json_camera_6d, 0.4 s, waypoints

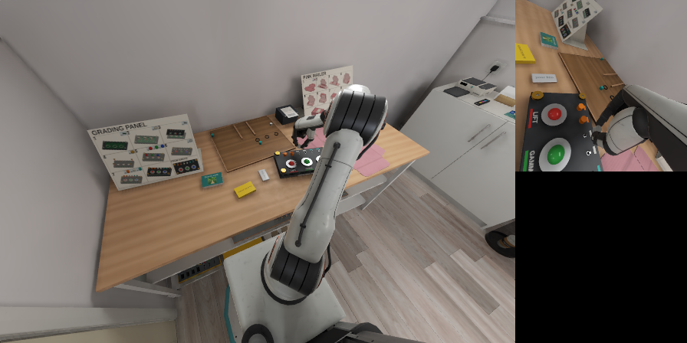R 230 -147 936, -1 62 78, -85 -41 32, 3, tips 21 49 176, 23 84 178, 10 63 92, -14 59 82, -31 59 74. Base. Camera 732, 0 -63 -78
{"arm": {"position": [0.230, -0.147, 0.936], "rotation": [-0.520, 0.664, -0.538, -0.854, -0.413, 0.316], "gripper": 0.003, "thumb": [0.021, 0.049, 0.176], "index": [0.023, 0.084, 0.178], "middle": [0.010, 0.063, 0.092], "ring": [-0.014, 0.059, 0.082], "little": [-0.031, 0.059, 0.074]}, "base": [0.000, 0.000, 0.000]}

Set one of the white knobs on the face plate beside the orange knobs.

{"arm": {"position": [0.237, -0.135, 0.941], "rotation": [-0.542, 0.650, -0.532, -0.840, -0.423, 0.340], "gripper": 0.000, "thumb": [0.022, 0.056, 0.174], "index": [0.023, 0.078, 0.177], "middle": [0.009, 0.063, 0.092], "ring": [-0.015, 0.060, 0.082], "little": [-0.030, 0.059, 0.074]}, "base": [0.000, 0.000, 0.000]}
